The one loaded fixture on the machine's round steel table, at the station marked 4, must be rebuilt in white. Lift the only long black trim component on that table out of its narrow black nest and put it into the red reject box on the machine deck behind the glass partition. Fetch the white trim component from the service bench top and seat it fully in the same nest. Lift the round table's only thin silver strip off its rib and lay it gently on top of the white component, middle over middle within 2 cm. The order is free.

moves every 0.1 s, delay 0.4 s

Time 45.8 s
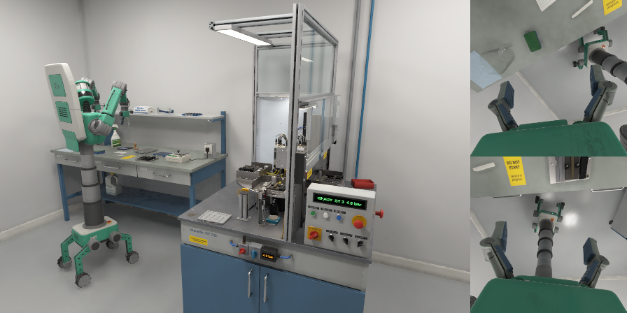C513 R248589942500600500574500433116e268504865 L152580999500600500574500433116e170495939

hold
L506504496500503500495 B500500500
R500499498 L512513495500506500485
L519522494500509500500
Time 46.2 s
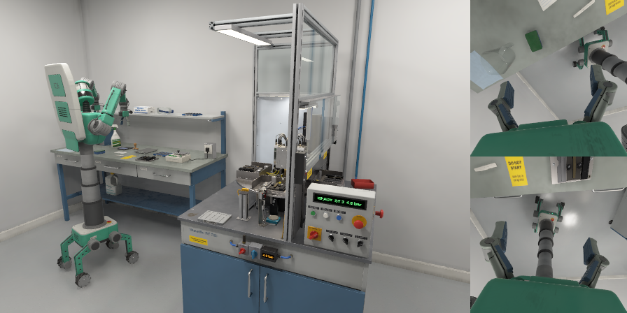C513 R247589943500600500574500433116e268504865 L151580999500600500574500433116e170495939

L525528493500512500471
L530533492500515500500
L534537490501516500460e512508510
L536540489501517500460e513510512
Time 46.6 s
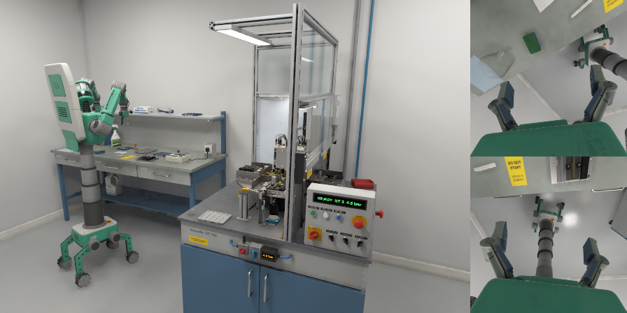C513 R248589943500600500574500433116e268504865 L154584999500600500570500429116e170496940

L536540489500517500460e512512515
L536540490500517499467e511513517
L535540490500517499474
L535540490501518499500
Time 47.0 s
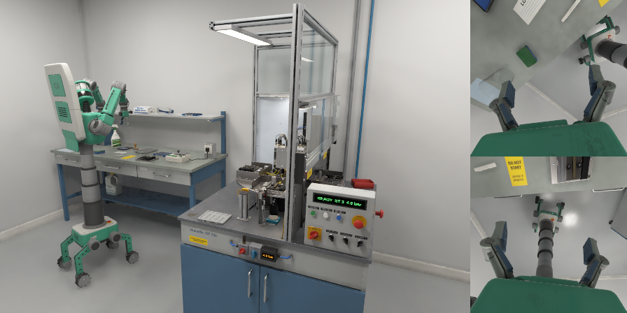C513 R247589943500600500574500433116e268504866 L169601999499600500551500414094e176499943

L535540490501518499487
L536540490500517499500
L536540490500517500495
L535540491501517500500e521527519
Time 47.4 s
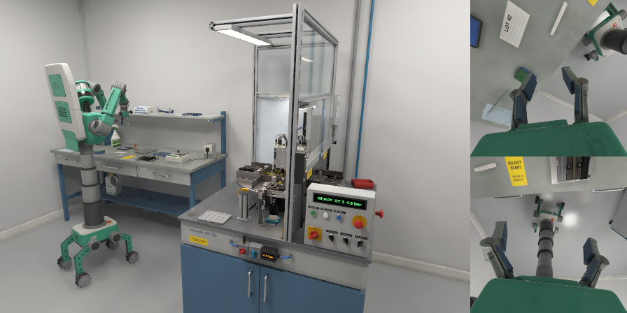C513 R247589943500600500574500433116e267504866 L184619999499600500528500404047e181504949

L532542491501518499500e521529520
L526545492500517499500e517532524
L519547494500517499500
L510545497501515499500
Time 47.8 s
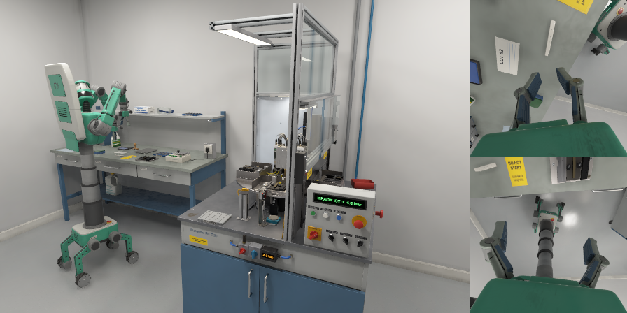C513 R247589943500600500574500433116e267504865 L198637999499600500503500400030e188513957

L503539498501513499500
L500529498501510500500
L500520499500507500500
L500510499
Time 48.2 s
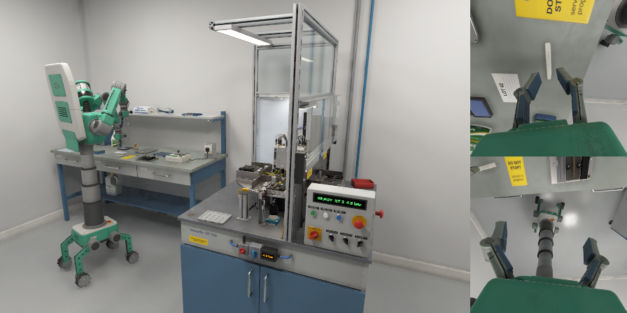C513 R248589943500600500574500433116e267504866 L207654999500600499482499402030e193523964

hold
L500498498501500500500
hold
hold
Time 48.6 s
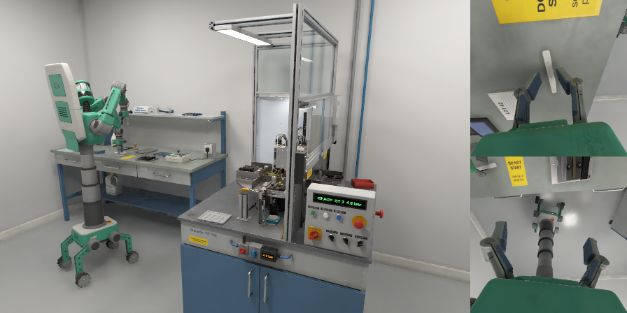C513 R247589943500600500574500433116e267504866 L207666999500600500469499405030e194533971

L500498499
hold
L500497499
L500496498
